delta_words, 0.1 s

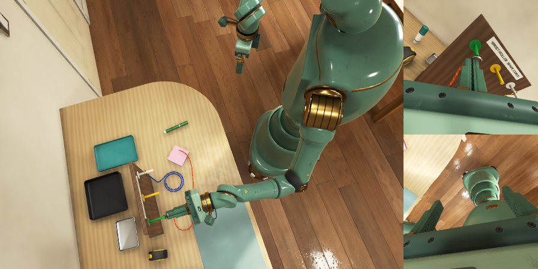R 106 846 593, 0 100 0, 27 0 96, 110. L -160 995 59, -95 8 -29, -28 -57 77, 1. Base. Camera 1229, -5 94 33, 100 5 0

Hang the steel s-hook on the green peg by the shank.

R right 0 L left 5 near 1 close 1
